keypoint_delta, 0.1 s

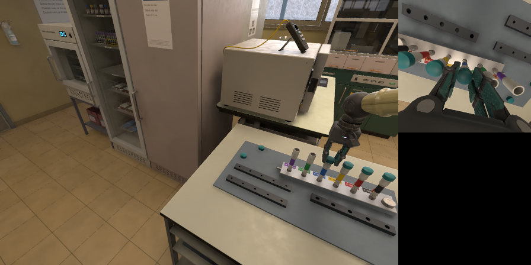R 529 500 560, 0 100 0, -87 0 50, 29. Base. Camera 672, 0 56 83, 100 0 0

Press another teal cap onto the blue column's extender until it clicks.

R500507500491501506509501495 B500500500
